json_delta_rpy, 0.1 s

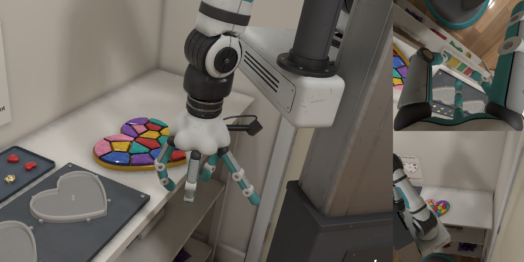R -3 321 98, 1 1 -100, -55 84 0, 60, tips 0 -38 147, 113 -37 129, 22 31 147, -22 31 147, -106 -34 135. Base. Camera -563 519 535, 83 -29 -48, -26 -96 12

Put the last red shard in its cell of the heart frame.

{"done": true}
